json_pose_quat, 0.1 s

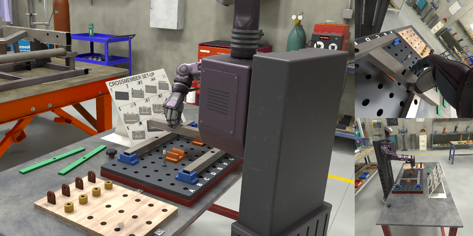R 478 -178 137, 1 0 -100, -35 94 0, 24, tips 13 21 104, 20 58 105, 6 58 105, -9 36 47, -18 35 43. Base. Camera -511 720 588, 70 -64 -31, -67 -74 3
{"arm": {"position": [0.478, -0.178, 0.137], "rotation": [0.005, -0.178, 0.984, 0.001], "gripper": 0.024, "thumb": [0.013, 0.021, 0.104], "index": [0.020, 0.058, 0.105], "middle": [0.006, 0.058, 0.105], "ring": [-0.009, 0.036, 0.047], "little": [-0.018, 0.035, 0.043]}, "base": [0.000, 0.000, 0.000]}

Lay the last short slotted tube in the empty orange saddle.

{"arm": {"position": [0.455, -0.159, 0.139], "rotation": [0.018, -0.156, 0.988, -0.002], "gripper": 0.009, "thumb": [0.015, 0.040, 0.098], "index": [0.019, 0.049, 0.103], "middle": [0.005, 0.047, 0.101]}}
